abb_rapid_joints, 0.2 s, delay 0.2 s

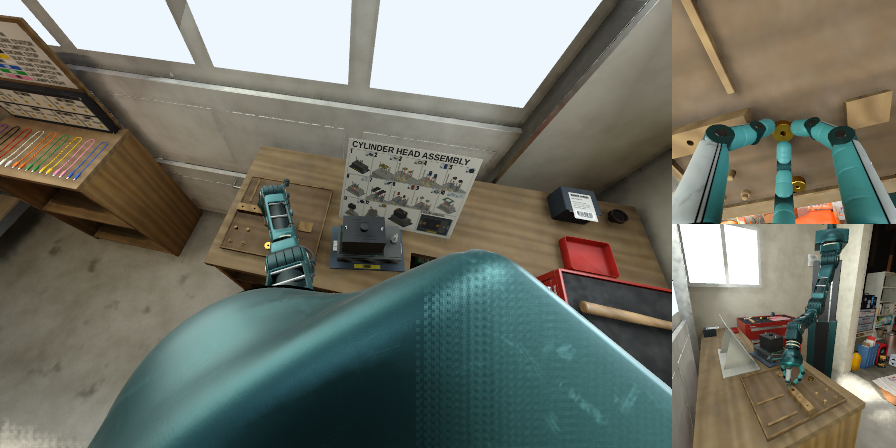R joints 21 32 49 13 -43 160, 579 -173 889, -1 0 -100, -99 12 1, 22, tips 0 -21 151, 16 9 151, -17 10 151. Torso joints 834. Base. Head -39 61. Camera 81 -42 1710, 37 -30 -88, -63 -77 0
MoveAbsJ [20.9,31.5,49.5,13.0,-43.1,159.7], vmax, fine, tool0;
g_MoveTo 22.4;
Set_thumb [0.0,-21.1,151.1];
Set_index [15.9,9.2,151.1];
Set_middle [-16.5,9.5,151.4];
Set_torso [833.9];
Set_base [0.0,0.0,0.0];
Set_head [-39.4,61.3];

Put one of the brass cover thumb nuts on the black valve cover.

MoveAbsJ [20.9,31.5,49.8,12.9,-43.4,159.8], vmax, fine, tool0;
g_MoveTo 16.8;
Set_thumb [0.0,-19.3,151.1];
Set_index [14.4,7.9,150.9];
Set_middle [-14.2,8.3,150.2];
